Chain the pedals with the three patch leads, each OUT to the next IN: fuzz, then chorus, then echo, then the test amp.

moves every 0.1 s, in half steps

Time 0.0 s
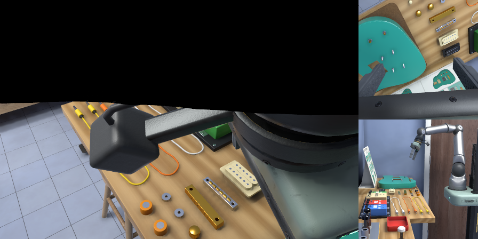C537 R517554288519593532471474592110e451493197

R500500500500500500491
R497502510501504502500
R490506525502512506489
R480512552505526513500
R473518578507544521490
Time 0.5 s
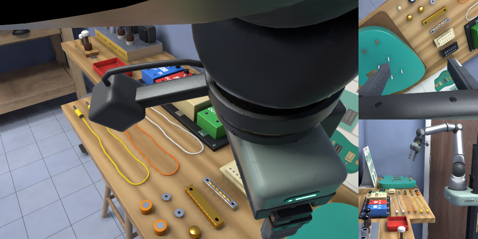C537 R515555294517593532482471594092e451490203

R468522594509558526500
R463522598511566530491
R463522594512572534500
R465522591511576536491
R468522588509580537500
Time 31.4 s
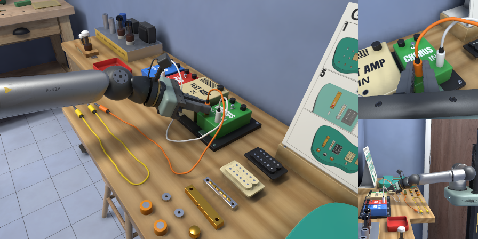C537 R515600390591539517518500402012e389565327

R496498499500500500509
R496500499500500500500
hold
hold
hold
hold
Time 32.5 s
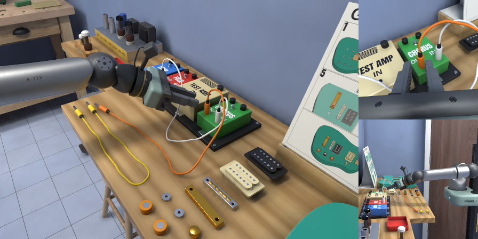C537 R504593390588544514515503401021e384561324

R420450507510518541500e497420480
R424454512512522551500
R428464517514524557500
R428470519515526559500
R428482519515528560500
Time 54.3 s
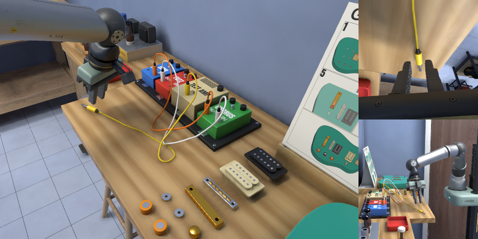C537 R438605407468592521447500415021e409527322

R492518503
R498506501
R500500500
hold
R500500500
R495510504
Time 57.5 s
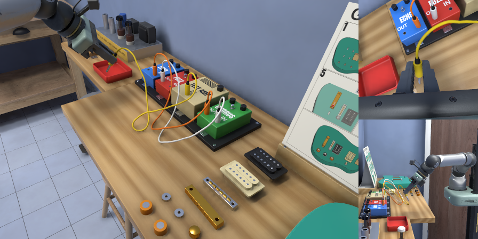C537 R450585432557573538534521408013e390544323

R545490554506466440500
R551494558506466440500
R558498560506468445500
R566512559505476460500
R568526552503486478500
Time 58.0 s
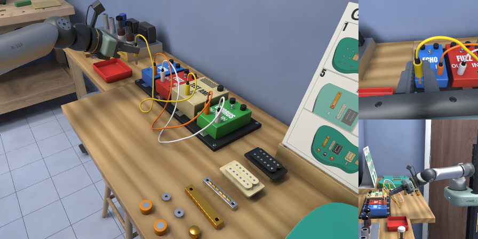C537 R466585448571540558563501423013e391560328

R551530535501494491500
R529526517
R511516507
hold
hold
hold
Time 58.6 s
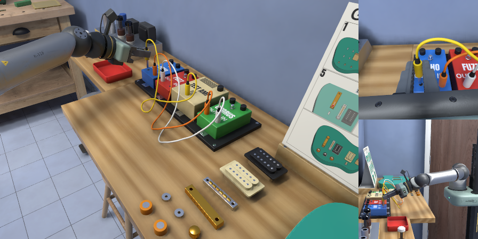C537 R471590451570539559565500424013e398565331

R502504499
R502510499
R502518499
R502524499
R500528500
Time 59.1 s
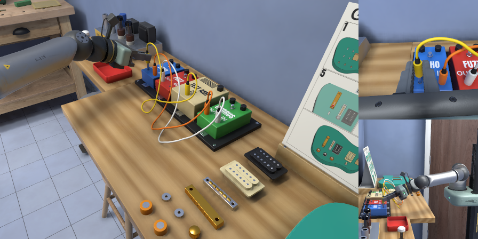C537 R471593451570539559565500424013e398567332

R500532500
R500534500
R500536500
R500538500
R500534500
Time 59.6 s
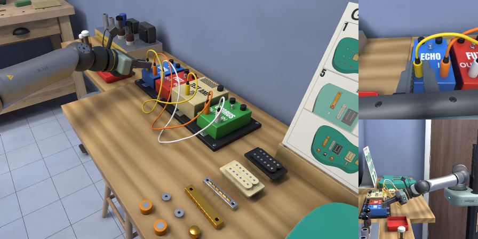C537 R471599451571537560565500424013e398572332

R500530500
hold
hold
R500518500
R500508500
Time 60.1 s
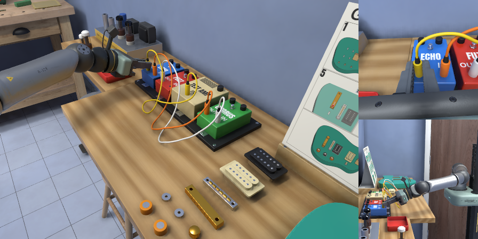C537 R471599451571536560565500424012e398572332

R500502500
R500498500
R500496500
hold
hold
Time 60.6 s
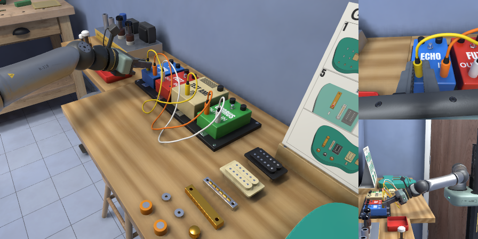C537 R472599451571539559564500424012e398571332

R497496497500500500510
R497498497500500500509
hold
hold
hold
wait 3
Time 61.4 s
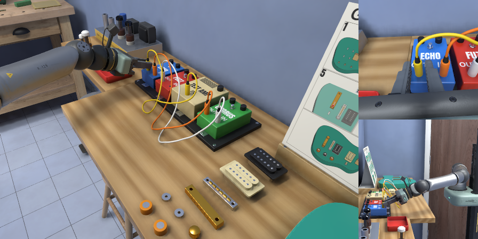C537 R471599451571539559564500424021e398570332

R487488488
R474472475499500503500
R461450461490500512500e462430477
R455438452479500524500e478394474
R455434450470500534500e508380476
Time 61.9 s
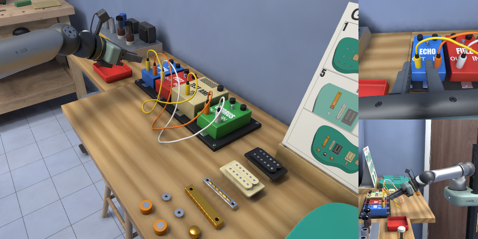C537 R463589443566550556565500424021e390555326

R462438452464502541529
R466436453460502544500
R467434455461500546539
R469436456465500540500
R475440460471500532531
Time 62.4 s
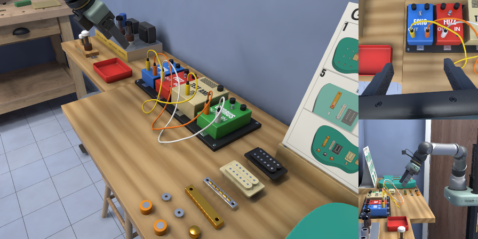C537 R453573432541584535565500424080e407532325

R478456469482500521500
R489474481490502512500
R494488489
hold
hold
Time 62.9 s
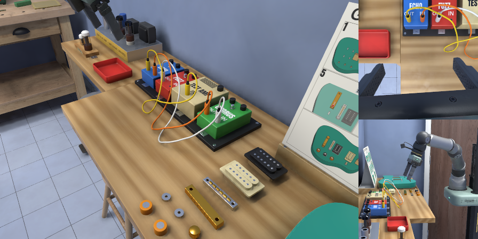C537 R449564426529593524564500423110e415530325

hold
hold
hold
hold
hold
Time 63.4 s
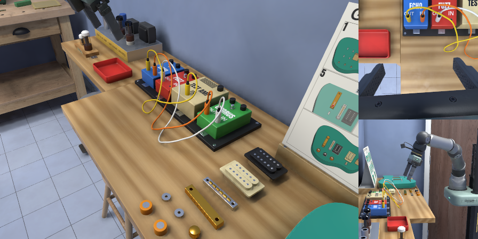C537 R449564426529593524564500423110e415530325

hold
hold
hold
hold
hold
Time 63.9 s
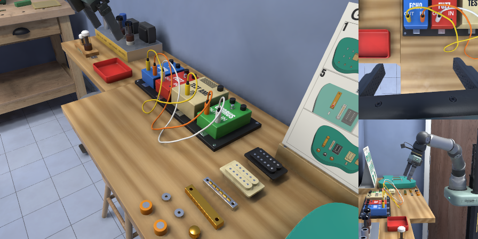C537 R449564426529593524564500423110e415530325

done
